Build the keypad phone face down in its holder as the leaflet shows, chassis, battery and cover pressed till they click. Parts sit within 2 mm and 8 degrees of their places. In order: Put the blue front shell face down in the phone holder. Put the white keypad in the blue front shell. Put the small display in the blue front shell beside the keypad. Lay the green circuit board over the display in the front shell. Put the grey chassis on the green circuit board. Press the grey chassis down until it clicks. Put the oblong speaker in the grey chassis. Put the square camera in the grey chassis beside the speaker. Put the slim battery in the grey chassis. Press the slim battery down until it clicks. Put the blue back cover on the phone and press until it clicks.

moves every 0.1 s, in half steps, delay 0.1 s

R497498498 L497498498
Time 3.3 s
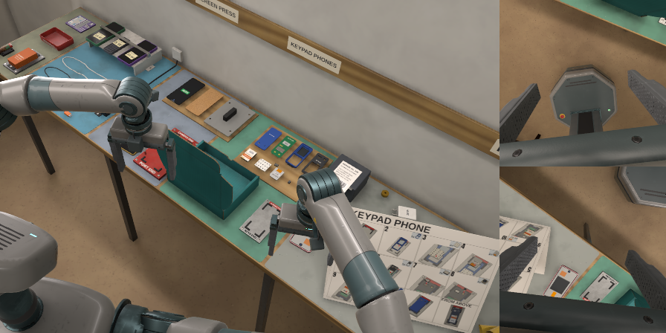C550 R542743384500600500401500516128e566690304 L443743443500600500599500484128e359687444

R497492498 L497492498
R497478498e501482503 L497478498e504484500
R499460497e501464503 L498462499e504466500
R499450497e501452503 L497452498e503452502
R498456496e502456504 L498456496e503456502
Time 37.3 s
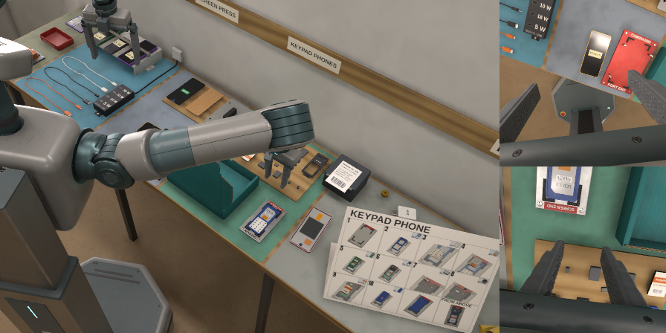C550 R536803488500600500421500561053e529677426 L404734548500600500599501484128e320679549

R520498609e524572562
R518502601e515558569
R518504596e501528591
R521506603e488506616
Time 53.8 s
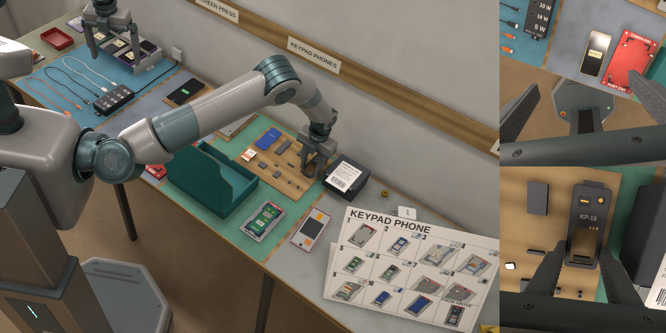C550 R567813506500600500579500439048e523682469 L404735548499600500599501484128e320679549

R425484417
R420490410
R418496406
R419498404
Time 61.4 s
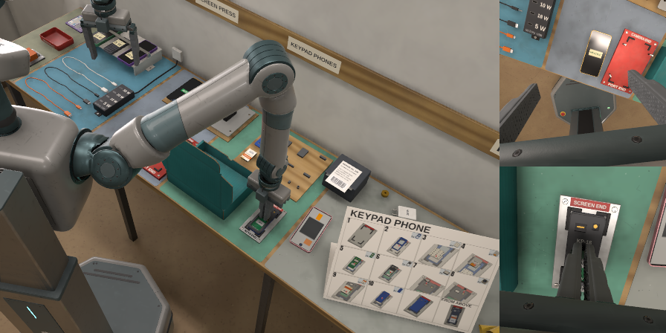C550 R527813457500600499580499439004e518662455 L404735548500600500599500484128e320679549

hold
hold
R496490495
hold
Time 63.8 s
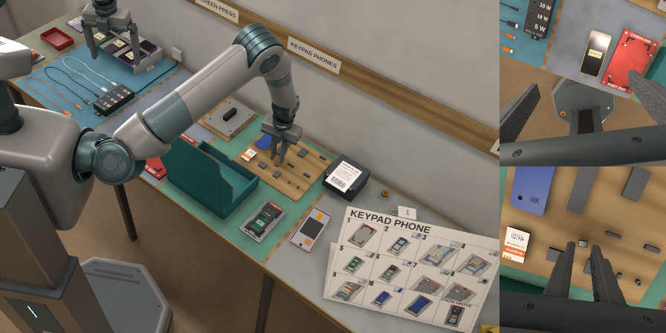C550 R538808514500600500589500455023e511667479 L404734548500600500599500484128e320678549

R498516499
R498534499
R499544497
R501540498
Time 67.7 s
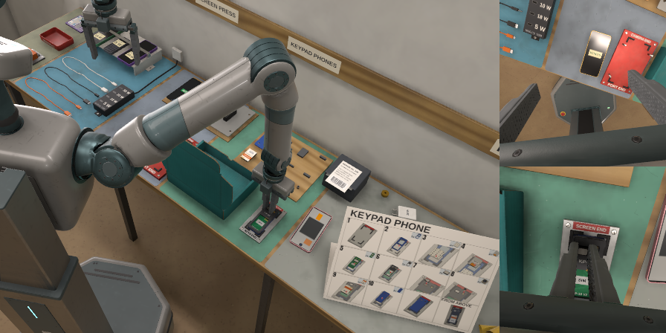C550 R530813464500600500579500439014e517661456 L404734548500600500599500484128e320679549

hold
hold
R498498499500500500507
hold
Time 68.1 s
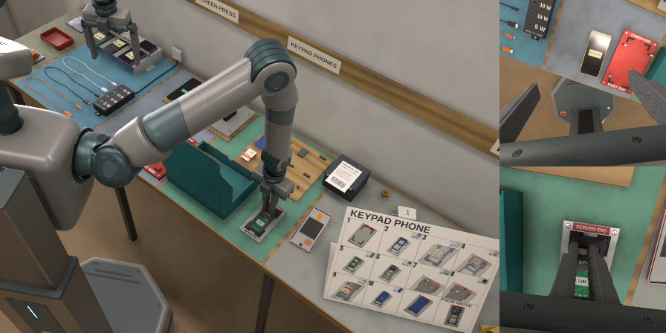C550 R530813464500600500579500439014e517662456 L404734548500600500599500484128e320679549

hold
hold
R498496496
R498486496
R498474499
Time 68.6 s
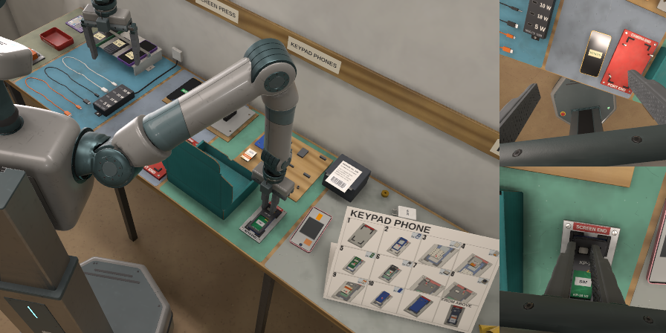C550 R530813464500600500579500439021e517662456 L404734548500600500599500484128e320679549

R498474499
hold
hold
R498498499
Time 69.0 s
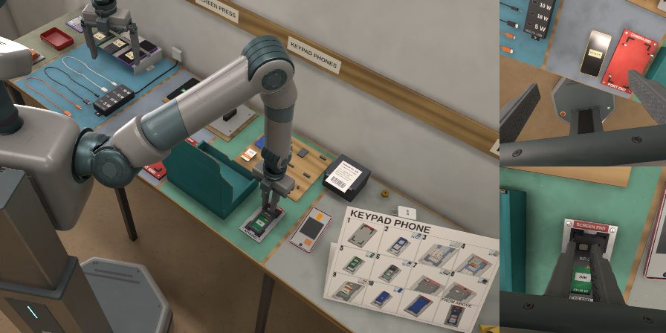C550 R530810464500600500579500439021e516659455 L404734548500600500599500484128e320679549

hold
hold
hold
R498506499
R500512500500502500500
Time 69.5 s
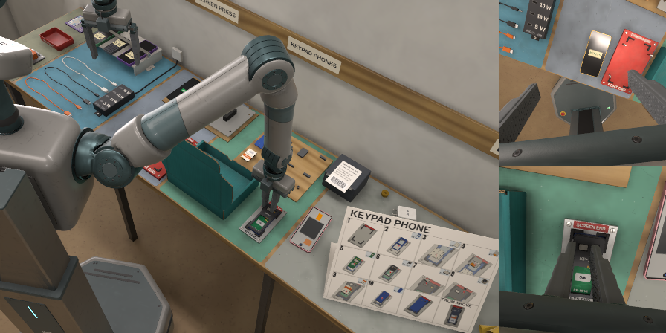C550 R530810464500600500579500439021e516659455 L404734548500600500599500484128e320679549

R500518500
R500516500
hold
hold
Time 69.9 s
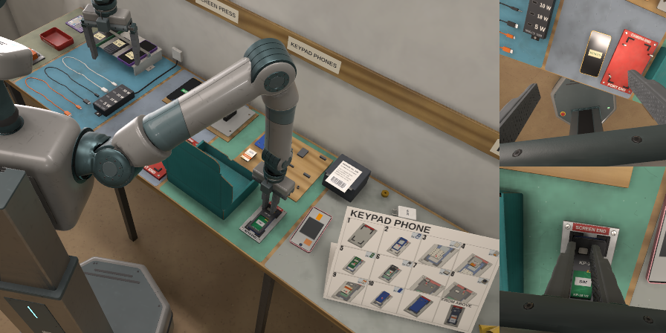C550 R530813464500600500579500438021e517661456 L404734548500600500599500484128e320679549

hold
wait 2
R499498497500500500492
hold
hold
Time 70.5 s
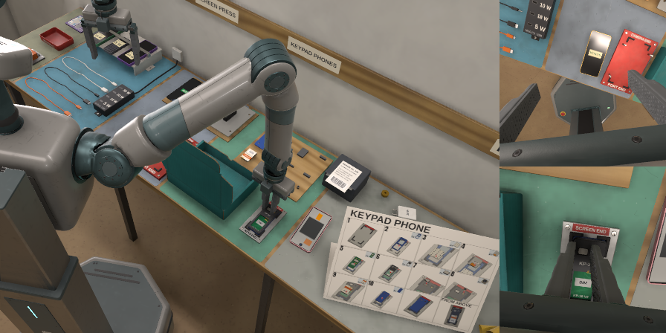C550 R530813464500600500579500438013e517662456 L404734548500600500599500484128e320679549

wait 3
R497498498
R495496497
hold
hold
R498498496
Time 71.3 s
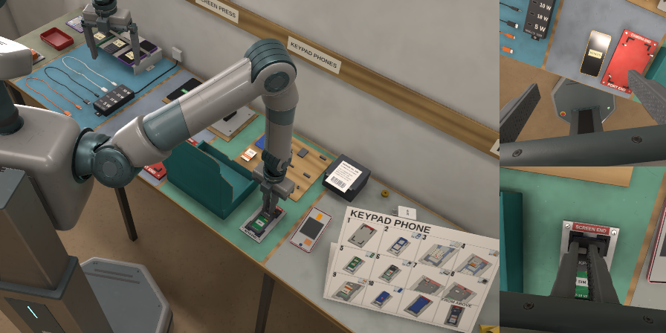C550 R530813464500600500579500438013e517662456 L404734548500600500599500484128e320679549

hold
hold
R498498499500500500508
hold
hold
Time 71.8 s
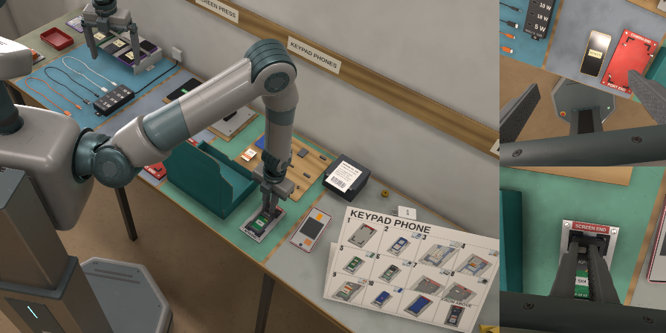C550 R530813464500600500579500438021e517662456 L404734548500600500599500484128e320679549

hold
R498494499
R498484499
R497474498
R497476498
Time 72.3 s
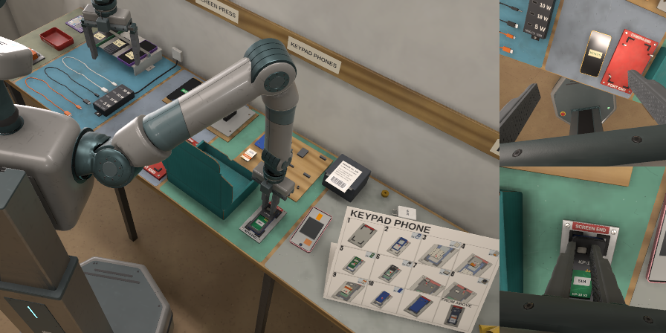C550 R530813464500600500579500438021e517661456 L404734548500600500599500484128e320679549

hold
hold
hold
hold
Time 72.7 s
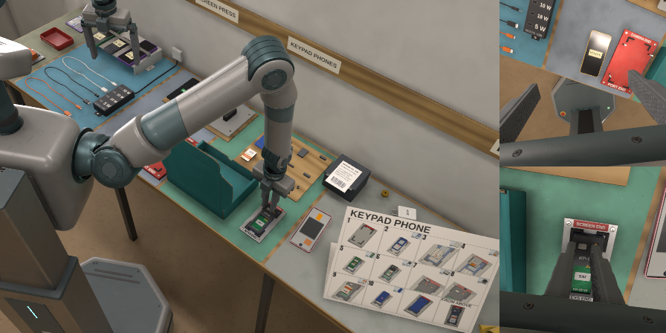C550 R530810464500600500579500438021e516659455 L404734548500600500599500484128e320679549

hold
R497506501
R499512502501498498500
R499518502
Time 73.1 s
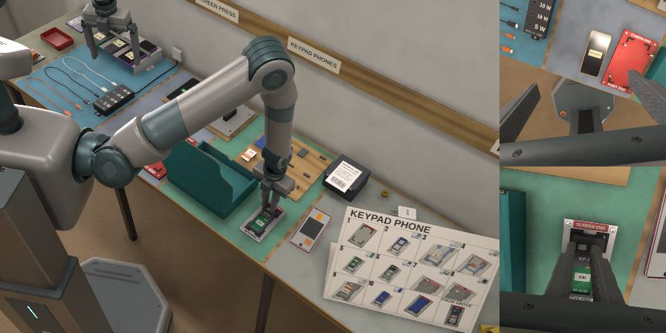C550 R530810464500600500579500438021e516659455 L404734548500600500599500484128e320679549

R499516502
R498510499
hold
hold
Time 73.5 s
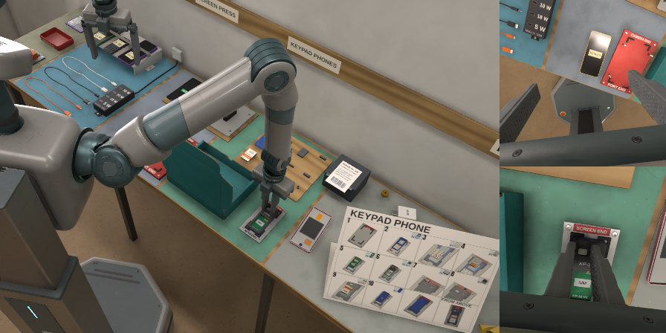C550 R530813465500600500579500439021e517662457 L404734548500600500599500484128e320679549

hold
hold
R498498499500500500492
hold
hold
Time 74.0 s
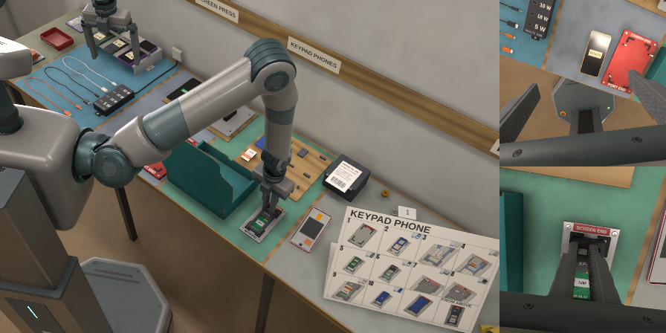C550 R530813465500600500579500439013e517662457 L404734548500600500599500484128e320679549

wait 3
R498498496
R497498494
hold
hold
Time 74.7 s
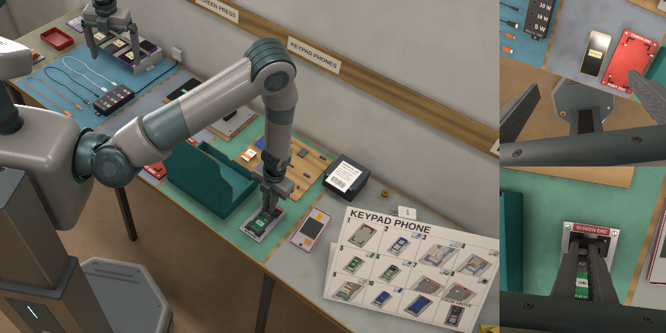C550 R530813464500600500579500439013e517662457 L404734548500600500599500484128e320679549

hold
hold
R497498498500500500508
hold
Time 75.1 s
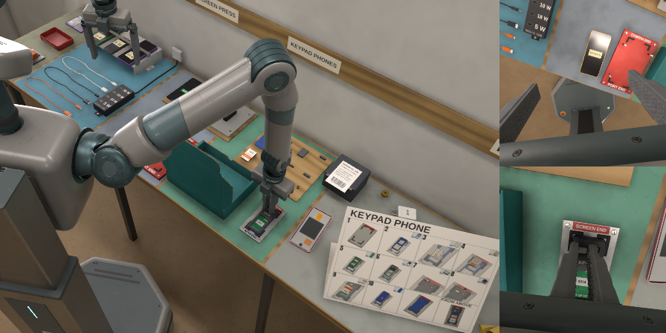C550 R530813464500600500579500439014e517662456 L404734548500600500599500484128e320679549

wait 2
R498490499
R498478499
R498474499
R498480499
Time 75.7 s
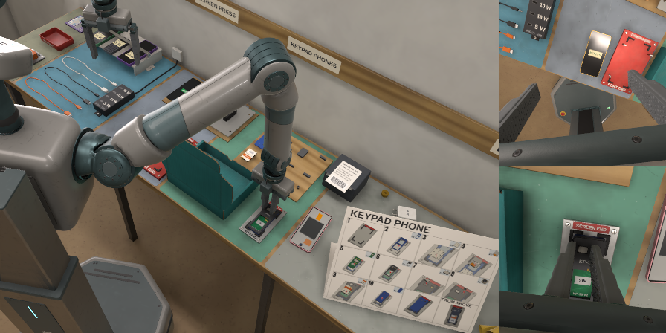C550 R530812464500600500579500439021e517661456 L404734548500600500599501484128e320679549

hold
hold
hold
hold
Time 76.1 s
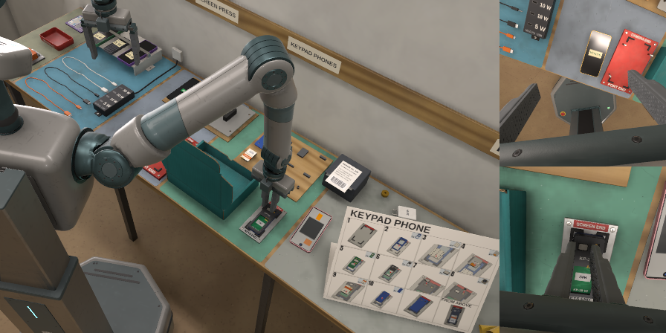C550 R530810464500600500579500439021e516659455 L404734548500600500599500484128e320679549

R498504499
R500512500
R500518500
R500516500
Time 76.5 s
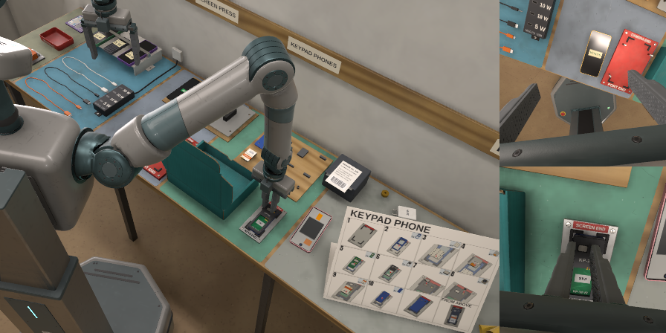C550 R530811464500600500579500439021e516660455 L404734548500600500599500484128e320679549

R498510499
hold
hold
R497498498500502500492
hold
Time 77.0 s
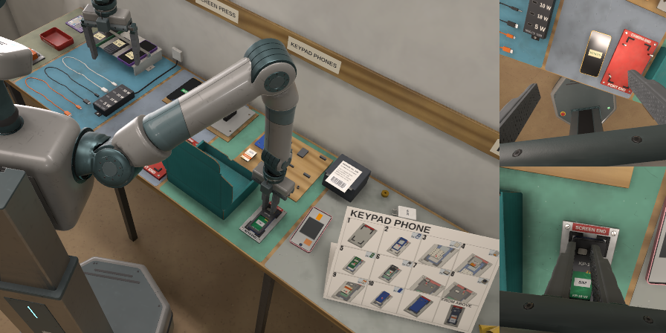C550 R530813464500600500579500439021e517662456 L404734548500600500599500484128e320679549

hold
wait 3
R498498496
R496498495
hold
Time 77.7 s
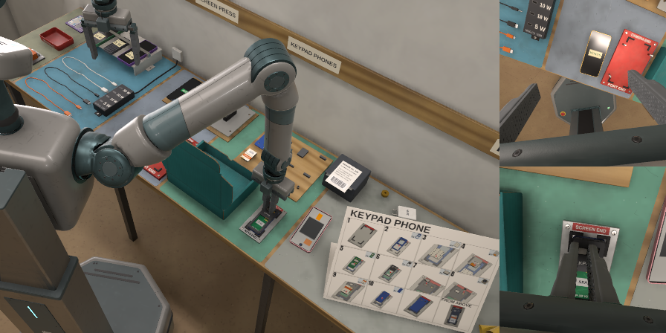C550 R530813464500600500579500438013e517662457 L404734548500600500599500484128e320679549

hold
hold
R498498499500500500508
hold
hold
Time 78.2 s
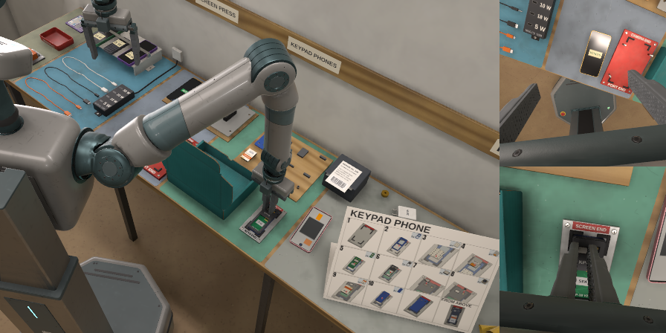C550 R530813464500600500579500438020e517662456 L404734548500600500599500484128e320679549

hold
R498496499
R498484499
R498474499
R497474498
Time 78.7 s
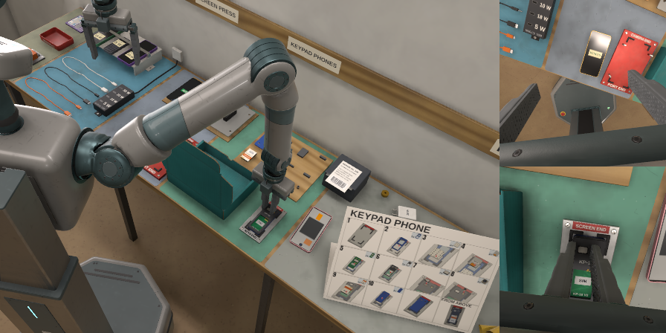C550 R530812464500600500579500438021e517661456 L404734548500600500599501484128e320679549

hold
R498494496
hold
hold
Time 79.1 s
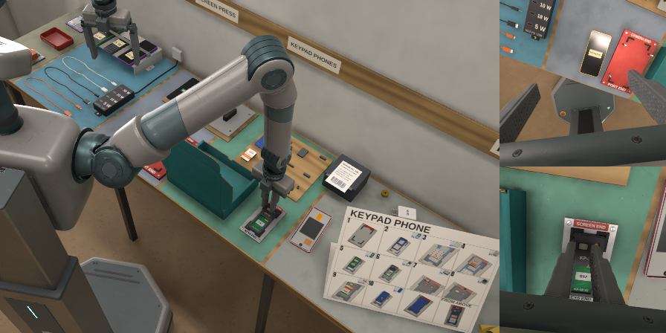C550 R530810464500600500579500438021e516659455 L404734548500600500599500484128e320679549

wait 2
R497506501
R499514502
R499518502
R500516500
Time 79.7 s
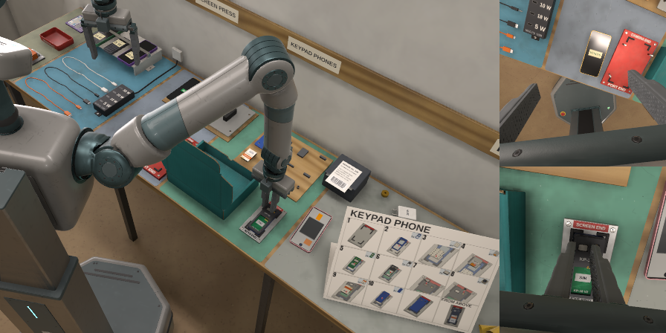C550 R530810464500600500579500438021e516660456 L404734548500600500599500484128e320679549

hold
hold
hold
hold
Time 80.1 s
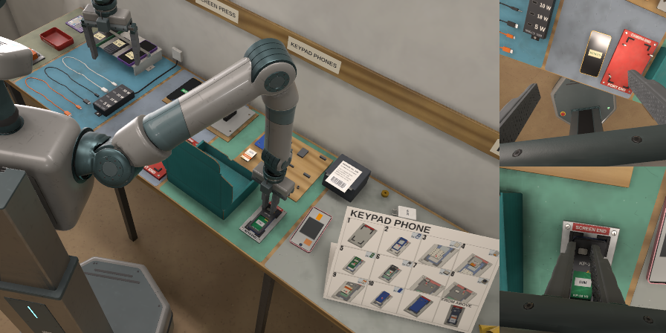C550 R530813464500600500579500438021e517662456 L404734548500600500599500484128e320679549

hold
R498498499500500500492
hold
hold
hold
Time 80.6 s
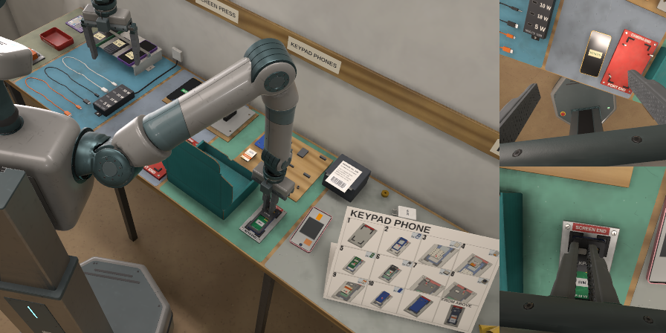C550 R530813464500600500579500438013e517662456 L404734548500600500599500484128e320679549

hold
hold
R498498496
R496498495
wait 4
R498498496
hold
hold
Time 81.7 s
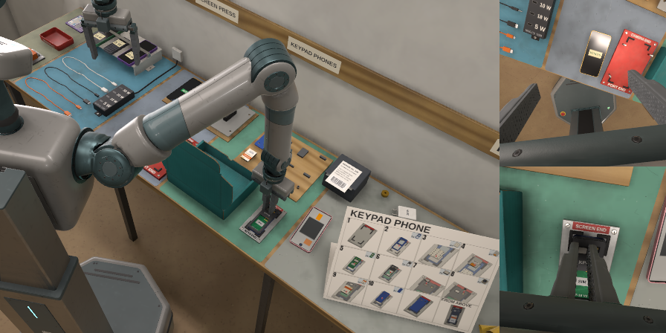C550 R530813464500600500579500438013e517662456 L404734548500600500599500484128e320679549

R497498498500500500508
hold
hold
hold
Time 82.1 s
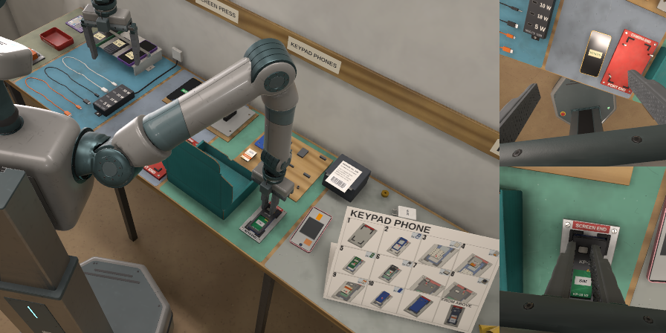C550 R530813464500600500579500438021e517662456 L404734548500600500599500484128e320679549

R498490499
R498478499
R498474499
R497480498
hold
